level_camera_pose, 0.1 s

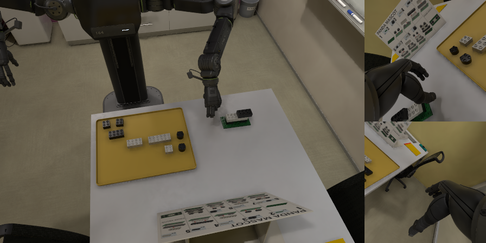R -595 651 670, 0 100 0, 20 0 -98, 81, tips 13 -10 103, 18 89 104, 3 90 105, -11 90 102, -24 88 86. L 117 848 662, 0 100 1, -18 -1 98, 39, tips 13 -13 104, 19 -65 105, 5 -65 105, -9 -34 55, -18 -33 49. Base. Camera 1709, 1 81 58, 100 -1 0
R351663417500600500520500402081t500500500i500500500m500500500r500500500l500500500 L529712416500600501482499598039t500500500i500500500m500500500r500500500l500500500 B500500500

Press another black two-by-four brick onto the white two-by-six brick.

L512714413499600500481500598039
